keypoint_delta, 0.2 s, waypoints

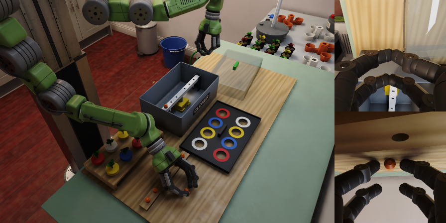R 39 738 389, 58 57 -58, 71 0 71, 24, tips 18 -20 147, 18 20 147, -18 20 147, -18 -20 147. L 151 613 979, -12 98 -17, 82 0 -57, 0, tips 18 7 141, 18 -3 143, -18 -6 142, -18 4 141. Base. Camera 774, -2 71 71, 100 3 0

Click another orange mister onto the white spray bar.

R501501499507499509491499493t500505500i500494500m500495500r500505500 L500500500500500500500500500t500502501i500501500m500501500r500499500 B500500500
